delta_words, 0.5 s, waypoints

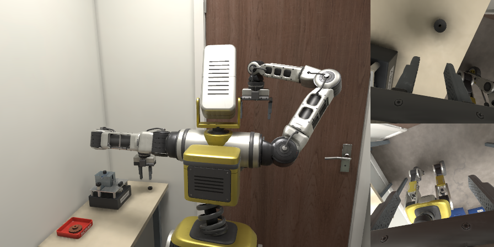R 302 242 1152, 0 100 0, 96 0 -29, 110. L -230 606 1341, 0 100 0, 99 0 -16, 40. Base. Camera 707, -1 23 97, 100 2 0

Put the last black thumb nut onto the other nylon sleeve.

R right 0 L right 14 down 51 away 47 ccw 18 B500500500
